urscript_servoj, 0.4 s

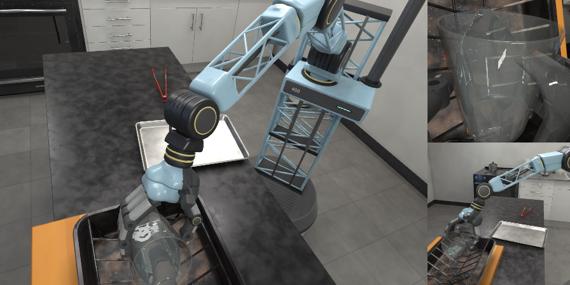R joints 5 52 -5 62 21 38 22, 1049 -96 1083, 49 8 -87, 66 -69 31, 101, tips 0 -64 176, 30 64 179, 0 60 178, -30 56 178. Torso joints 561. Camera 1301 108 1659, -68 -30 -67, -50 85 13
servoj([0.0915, 0.9145, -0.0956, 1.0801, 0.3657, 0.6711, 0.3760])
rq_move(86)
set_thumb([0.000, -0.064, 0.176])
set_index([0.030, 0.064, 0.179])
set_middle([0.000, 0.060, 0.178])
set_ring([-0.030, 0.056, 0.178])
set_torso([0.561])

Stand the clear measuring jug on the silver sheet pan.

servoj([0.0752, 0.9172, -0.1156, 1.0683, 0.3494, 0.6893, 0.3942])
rq_move(111)
set_thumb([0.000, -0.039, 0.175])
set_index([0.030, 0.057, 0.180])
set_middle([0.000, 0.045, 0.178])
set_ring([-0.030, 0.042, 0.177])
